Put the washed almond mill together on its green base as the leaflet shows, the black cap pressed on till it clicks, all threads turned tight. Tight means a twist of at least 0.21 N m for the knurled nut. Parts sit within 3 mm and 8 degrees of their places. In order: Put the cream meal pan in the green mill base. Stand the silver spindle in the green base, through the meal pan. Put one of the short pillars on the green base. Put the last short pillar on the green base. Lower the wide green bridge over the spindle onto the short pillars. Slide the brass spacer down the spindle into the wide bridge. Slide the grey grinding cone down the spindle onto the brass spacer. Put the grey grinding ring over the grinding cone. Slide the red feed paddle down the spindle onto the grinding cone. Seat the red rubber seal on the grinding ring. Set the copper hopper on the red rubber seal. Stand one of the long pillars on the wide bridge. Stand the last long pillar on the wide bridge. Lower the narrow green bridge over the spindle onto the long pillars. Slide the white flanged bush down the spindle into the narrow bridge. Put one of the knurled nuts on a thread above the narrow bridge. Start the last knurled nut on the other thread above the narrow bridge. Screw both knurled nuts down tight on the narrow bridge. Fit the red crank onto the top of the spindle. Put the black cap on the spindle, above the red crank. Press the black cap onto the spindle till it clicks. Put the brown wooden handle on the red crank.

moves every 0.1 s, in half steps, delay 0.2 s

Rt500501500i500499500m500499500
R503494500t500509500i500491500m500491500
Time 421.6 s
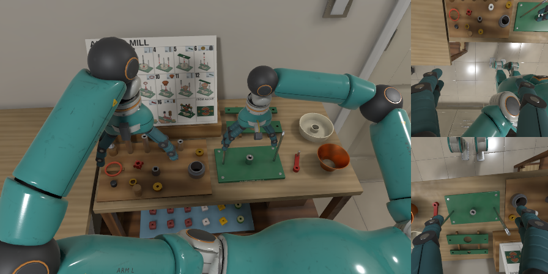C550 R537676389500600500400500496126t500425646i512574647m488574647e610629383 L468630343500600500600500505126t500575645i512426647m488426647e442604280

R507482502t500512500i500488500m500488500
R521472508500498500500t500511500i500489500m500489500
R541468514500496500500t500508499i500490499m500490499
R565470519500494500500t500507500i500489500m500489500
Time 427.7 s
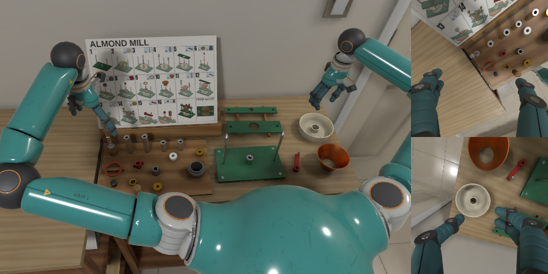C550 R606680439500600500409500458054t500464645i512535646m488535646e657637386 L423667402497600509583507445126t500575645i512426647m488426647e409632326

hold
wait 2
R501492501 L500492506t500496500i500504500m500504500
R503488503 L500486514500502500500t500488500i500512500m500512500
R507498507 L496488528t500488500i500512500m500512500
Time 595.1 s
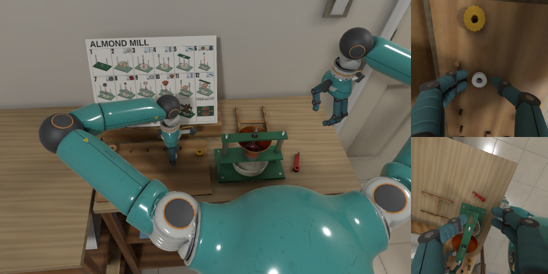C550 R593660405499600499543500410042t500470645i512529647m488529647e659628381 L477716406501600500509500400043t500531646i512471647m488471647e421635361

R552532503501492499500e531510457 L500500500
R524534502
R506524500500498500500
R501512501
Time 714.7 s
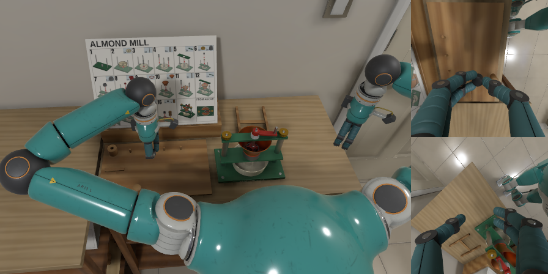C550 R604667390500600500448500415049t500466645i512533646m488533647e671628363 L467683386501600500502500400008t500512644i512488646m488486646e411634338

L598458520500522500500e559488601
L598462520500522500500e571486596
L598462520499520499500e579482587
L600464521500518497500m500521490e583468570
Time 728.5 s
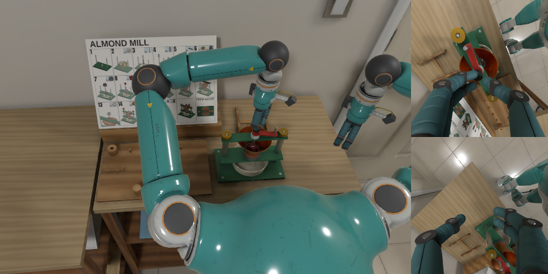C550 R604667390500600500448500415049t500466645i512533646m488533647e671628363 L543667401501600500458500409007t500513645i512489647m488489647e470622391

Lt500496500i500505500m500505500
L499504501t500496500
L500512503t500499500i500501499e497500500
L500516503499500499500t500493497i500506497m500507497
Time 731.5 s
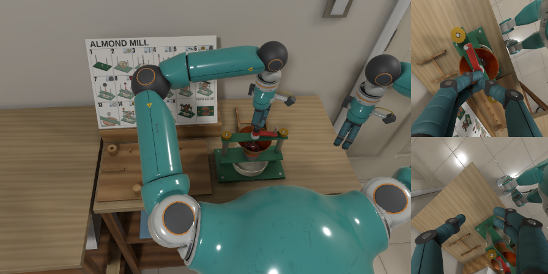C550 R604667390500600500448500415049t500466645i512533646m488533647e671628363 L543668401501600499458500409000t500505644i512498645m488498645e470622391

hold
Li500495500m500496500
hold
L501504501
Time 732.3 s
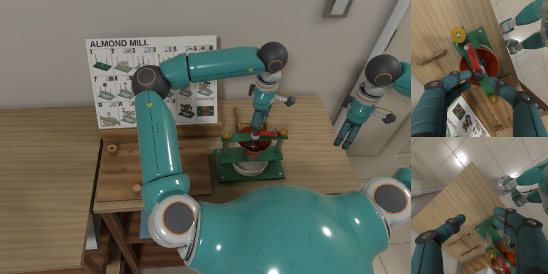C550 R604667390500600500448500415049t500466645i512533646m488533647e671628363 L543669402501600500458500409030t500524646i512478646m488477647e470623391

L500508500
hold
hold
Lt500495500i500504500m500505500
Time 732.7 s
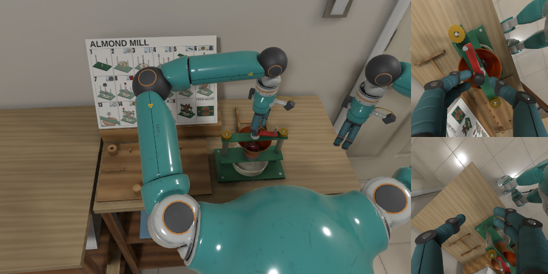C550 R604667390500600500448500415049t500466645i512533646m488533647e671628363 L543672402501600500458500409030t500524646i512478646m488477647e470624392

Lt500494500i500505500
Lm500505500
Lt500494500i500505500m500506500
Lt500494500i500505500m500505500
Lt500494500i500505500m500506500
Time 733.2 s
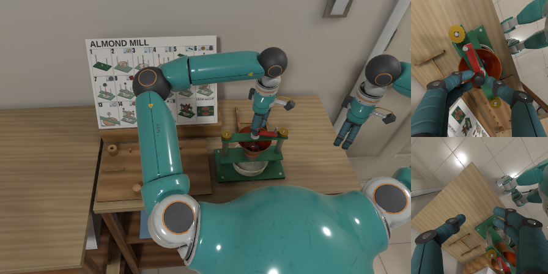C550 R604667390500600500448500415049t500466645i512533646m488533647e671628363 L543672402501600500458500409021t500519646i512482646m488481647e470624392

Lt500497500i500505500m500506500
Lt500500499i500505500m500501499
Lt500493497i500503499m500505498
Lt500484493i500508496m500511495
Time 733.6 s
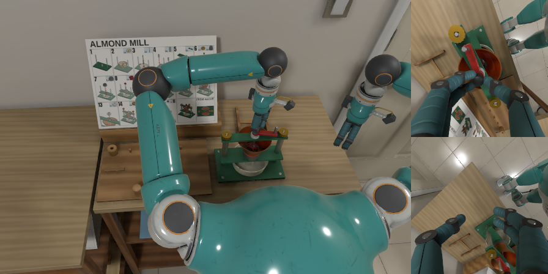C550 R604667390500600500448500415049t500466645i512533646m488533647e671628363 L543672402501600500458500409013t500515646i512486647m488485648e470624392

Lt500477489i500513493m500516493
Lt500482492i500511495m500514494
hold
L500496500t500484493
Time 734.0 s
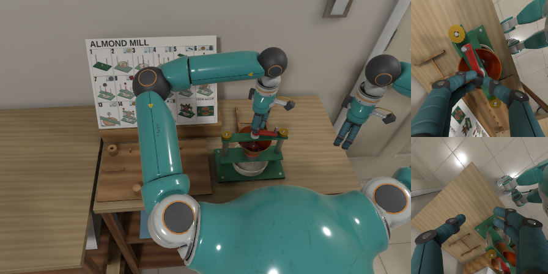C550 R604667390500600500448500415049t500466645i512533646m488533647e671628363 L543672402501600500458500409009t500513645i512488646m488486647e470624392

L500492500
L500492500
hold
hold
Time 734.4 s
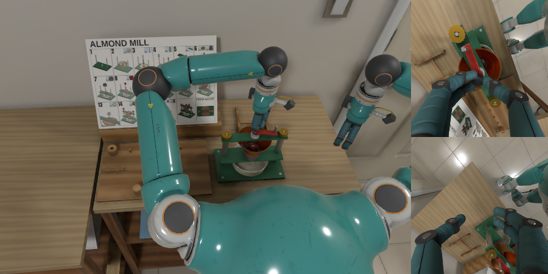C550 R604667390500600500448500415049t500466645i512533646m488533647e671628363 L543672402501600500458500409009t500513645i512488646m488486647e470624392

L500498500500498500500t500480490i500513494m500517493
L500500500500496500500t500478489i500515493m500518492
L500500500500494500500t500477488m500519491
L500500500500494500500
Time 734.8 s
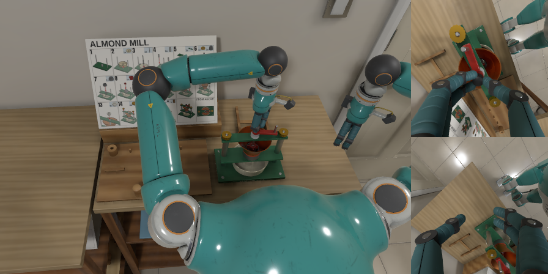C550 R604667390500600500448500415049t500466645i512533646m488533647e671628363 L543672402501600500459500409009t500513645i512488646m488486647e470624391

L500500500500494500500i500516493
L500500500500494500500e500494497
L500500500500494500500e500494497
L500500500500494500500e501496499
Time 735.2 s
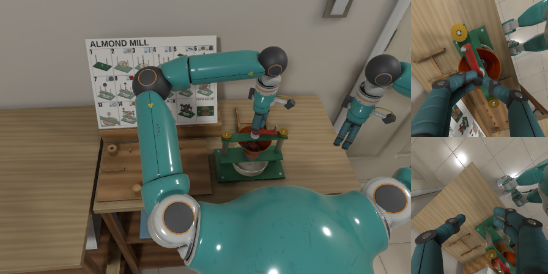C550 R604667390500600500448500415049t500466645i512533646m488533647e671628363 L543672402501600500463500407009t500513645i512488646m488486647e470624391

L500500500500494500500e497494497
L500500500500496500500e499498499
L500500500500498500500
hold
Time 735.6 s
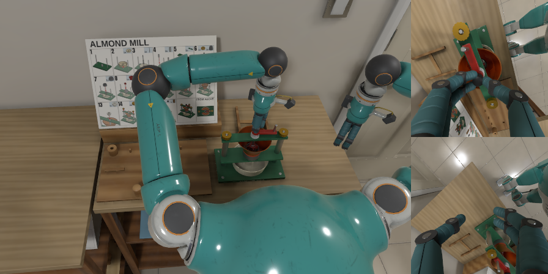C550 R604667390500600500448500415049t500466645i512533646m488533647e671628363 L543672402500600500467500406009t500513645i512488646m488486647e470623391

hold
hold
Lt500489495i500508497m500510496
Lt500501500i500501500m500501500
Lt500501500i500499500m500499500
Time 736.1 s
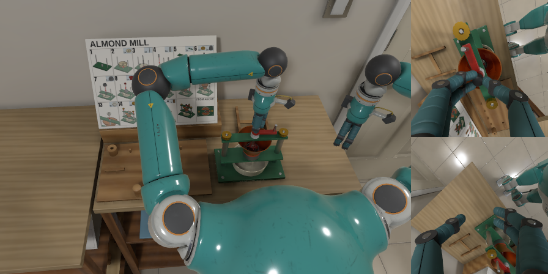C550 R604667390500600500448500415049t500466645i512533646m488533647e671628363 L543673402500600500468500405009t500513645i512488646m488486647e470623391

Lt500502500i500497500m500497500
Lt500502500i500496500m500496500
Lt500508500i500492500m500492500
Lt500514500i500484500m500486500
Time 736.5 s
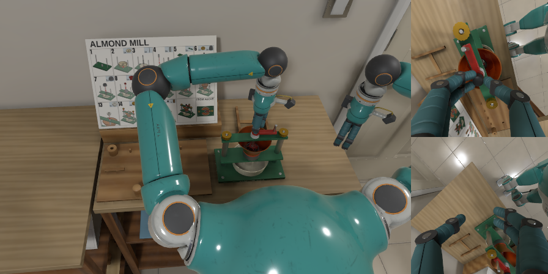C550 R604667390500600500448500415049t500466645i512533646m488533647e671628363 L543672402500600500467500405014t500516646i512486646m488484647e470623391

Li500488500m500489500
hold
hold
hold
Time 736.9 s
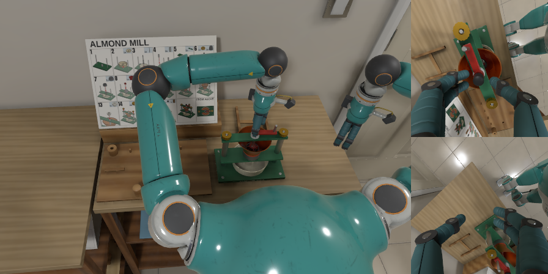C550 R604667390500600500448500415049t500466645i512533646m488533647e671628363 L543672402500600500467500405039t500528646i512473646m488472647e470623391

hold
L500492500
L499480499
L489470494500498500500
L471464489
L447470481500496500500
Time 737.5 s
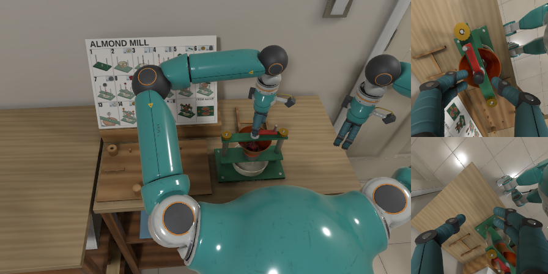C550 R604667390500600500448500415049t500466645i512533646m488533647e671628363 L543670402500600500468500405042t500530646i512471646m488471647e470622391

L423484474500492500500
L405496469500490500500e406500462
L396504466497490500500e400504452
L398510464499488501500e403510446
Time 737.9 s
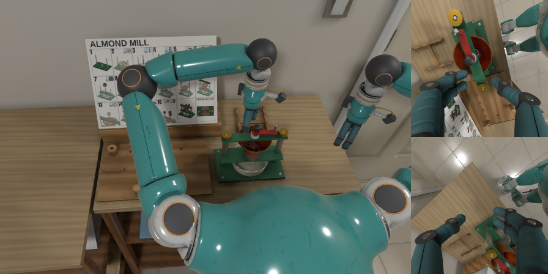C550 R604667390500600500448500415049t500466645i512533646m488533647e671628363 L533664398501600500471501404042t500530646i512471646m488471647e460620386

L398516464499486501500e404516439
L399520466500486500500e406520429
L399524466500486500500e415520421
L401528467499486501500e418522413
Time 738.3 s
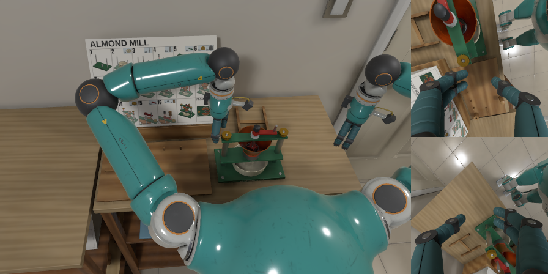C550 R604667390500600500448500415049t500466645i512533646m488533647e671628363 L510666390501600500480500402042t500530646i512471646m488471647e438622374

L402528469499486501500e424520401
L403534467499484501500
L403538467500484500500
L405540469500486500500
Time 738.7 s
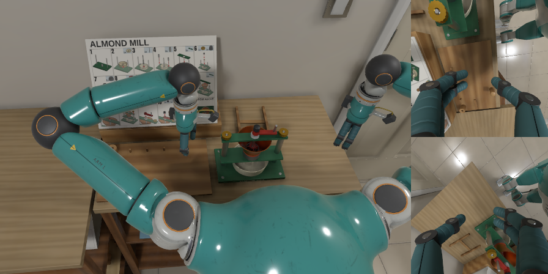C550 R604667390500600500448500415049t500466645i512533646m488533647e671628363 L488672383501600500490500400042t500530646i512471646m488471647e420627355

L406546467499488501500
L410554469499488501500
L417560473500490500500
L431564477500492500500
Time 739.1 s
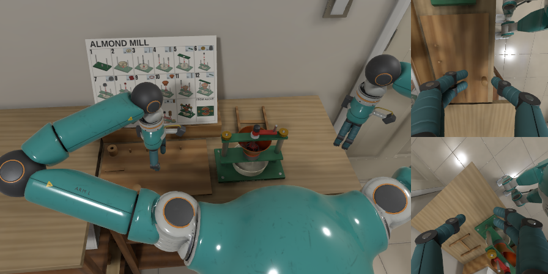C550 R604667390500600500448500415049t500466645i512533646m488533647e671628363 L468681376501600500501500400042t500530646i512471646m488471647e410631329

L451564483500494500500
L471556492501494501500e501504472
L487542498
L497524500
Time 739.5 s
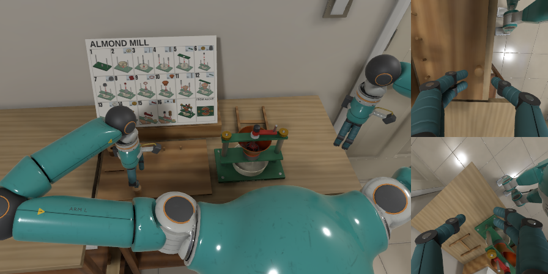C550 R604667390500600500448500415049t500466645i512533646m488533647e671628363 L453695371501600500508500400042t500530646i512471646m488471647e410631309

hold
L500502500
hold
hold
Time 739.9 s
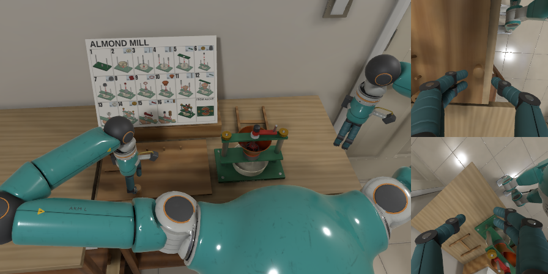C550 R604667390500600500448500415049t500466645i512533646m488533647e671628363 L451701370501600500509500400042t500530646i512471646m488471647e410632309

L500508500
L500518500
L500530500
L500538500
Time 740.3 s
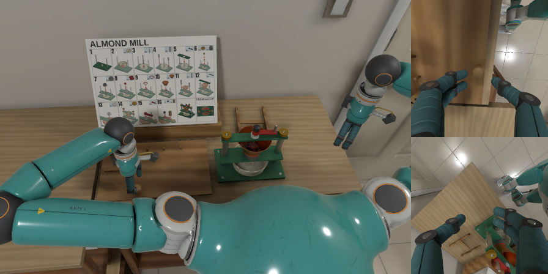C550 R604667390500600500448500415049t500466645i512533646m488533647e671628363 L451702370501600501509501400042t500530646i512471646m488471647e410632309

L500534500
L500524500
L500512500
hold
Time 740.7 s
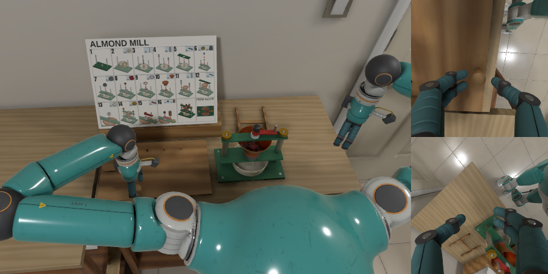C550 R604667390500600500448500415049t500466645i512533646m488533647e671628363 L451709370501600500509500400042t500530646i512471646m488471647e409632311

L500500500
hold
Lt500496500i500504500m500505500
Lt500495500m500506500
Lt500495500i500505500
Lt500495500i500504500m500506500
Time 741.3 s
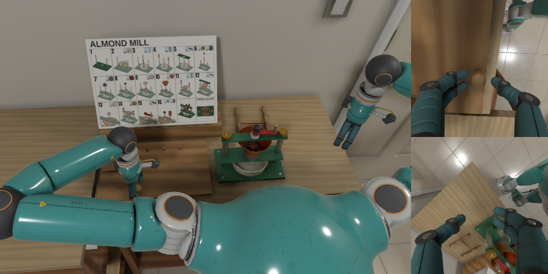C550 R604667390500600500448500415049t500466645i512533646m488533647e671628363 L451710370501600501509500400039t500528646i512473646m488472647e409632311

Lt500495500i500504500m500506500
Lt500495500i500504500m500506500
Lt500495500i500504500m500506500
Lt500495500i500504500m500506500
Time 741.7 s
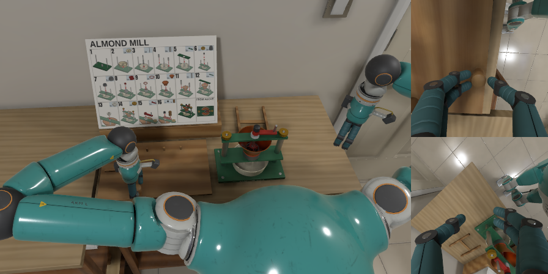C550 R604667390500600500448500415049t500466645i512533646m488533647e671628363 L451710370501600501509500400027t500522646i512478646m488479647e409632311

Lt500499500i500504501m500501500
Li500504500
Lt500496498i500501499m500505498
Lt500490497i500504498m500508497
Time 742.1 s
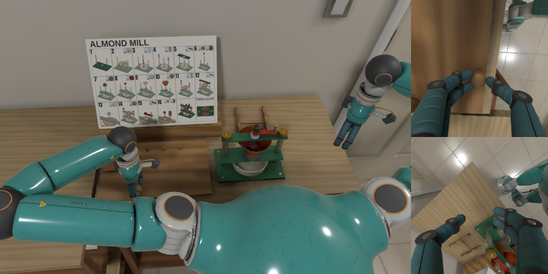C550 R604667390500600500448500415049t500466645i512533646m488533647e671628363 L451710370501600501509500400021t500520646i512481647m488482648e409632311

L500498500t500488496i500505498m500509497
L500488500i500506498
L503474500t500491497
L514456503500502500500i500507498m500509497
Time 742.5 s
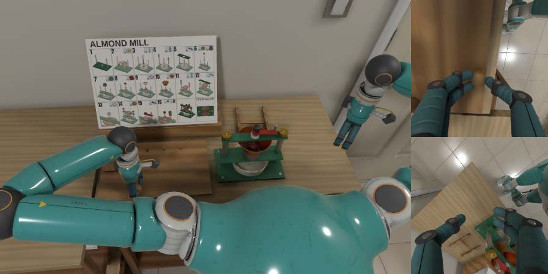C550 R604667390500600500448500415049t500466645i512533646m488533647e671628363 L451710370501600500509500400019t500518645i512481646m488483647e409632311

L528440509500506500500t500490496
L548430516500508500500
L566428520500508500500t500489496i500508497m500510497
L577430524500510500500t500488496i500509497m500511497
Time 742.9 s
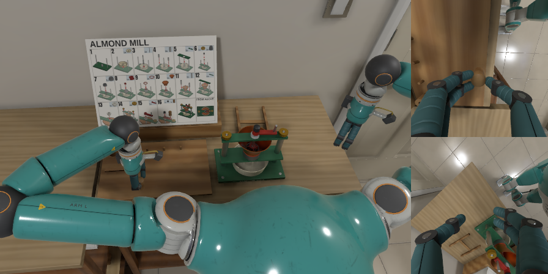C550 R604667390500600500448500415049t500466645i512533646m488533647e671628363 L456699372501600501506501400019t500518645i512482646m488483647e409632312

L583434527499512499500t500487495m500511496
L584440525499512499500
L587444525499514499500i500510497e535486613
L590446528500514500500e550476612
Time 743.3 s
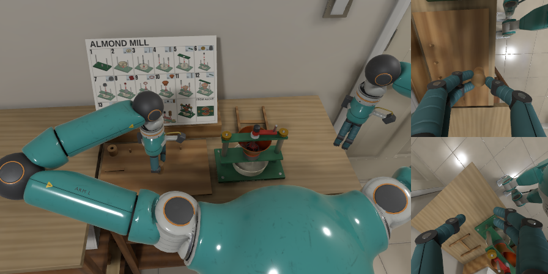C550 R604667390500600500448500415049t500466645i512533646m488533647e671628363 L472684377501600501498501400018t500518645i512482646m488484647e410632331

L591448530500514500500e559474607
L593452528500516500500e568472598
L594452527499516499500e576470590
L593456528499516499500e581474580
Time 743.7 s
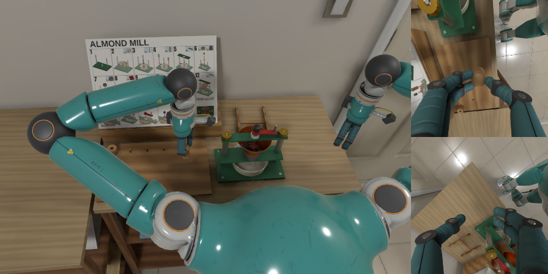C550 R604667390500600500448500415049t500466645i512533646m488533647e671628363 L492672383501600500487500401018t500518645i512482646m488484647e420627355

L594456530500516500500e587474572
L595458528500516500500e591472562
L598460528500514500500e595474554
L597464530500514500500e596476544
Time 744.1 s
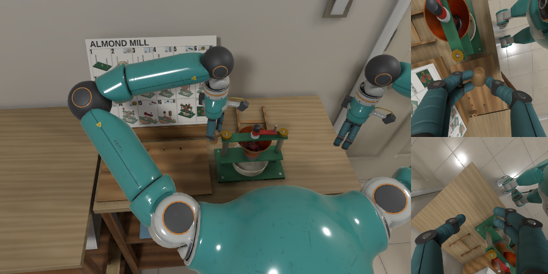C550 R604667390500600500448500415049t500466645i512533646m488533647e671628363 L512663389500600499476499403018t500518645i512482646m488484647e438621374

L597466530500514500500e597478535
L598468531501512499500e600482530
L600472530501512499500e601484523
L597480530500510500500e600488516
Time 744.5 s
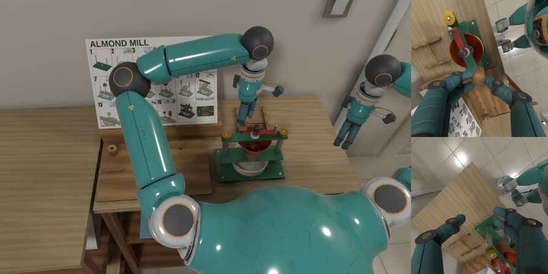C550 R604667390500600500448500415049t500466645i512533646m488533647e671628363 L533655396500600498466499406018t500518645i512482646m488484647e459616384

L591486527500508500500e593492509
L570504522501506499500e569502506
L548520516e544508506
L524526508
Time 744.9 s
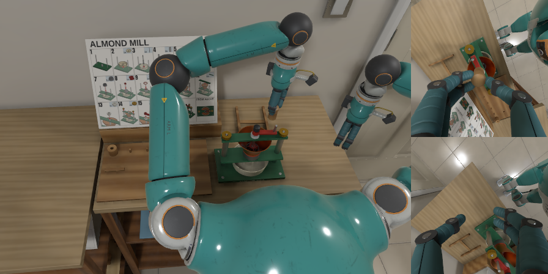C550 R604667390500600500448500415049t500466645i512533646m488533647e671628363 L554651402500600498459498409018t500518645i512482646m488484647e482613388

L508526503
L500516500
hold
L500500500
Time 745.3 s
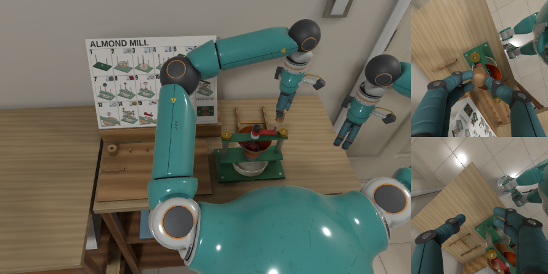C550 R604667390500600500448500415049t500466645i512533646m488533647e671628363 L559656403500600499458499409018t500518645i512482646m488484647e488615389

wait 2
L500506503498502504500
L500512503497502506500
L501518504497500508500
L503522506497500508500
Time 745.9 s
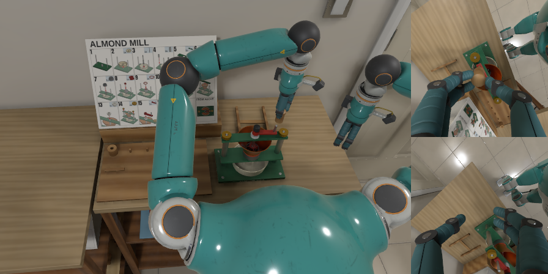C550 R604667390500600500448500415049t500466645i512533646m488533647e671628363 L558657404499600498458498409018t500518645i512482646m488484647e488616389

L501524504498500507500
L500524500498500504500
L499530499
L499534499
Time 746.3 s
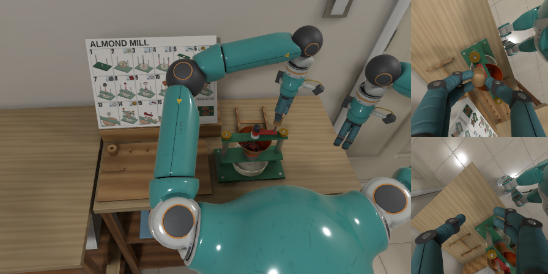C550 R604667390500600500448500415049t500466645i512533646m488533647e671628363 L559661405494600496458494409018t500518645i512482646m488484647e491617390

L497528500
L499522499
L499512499
hold
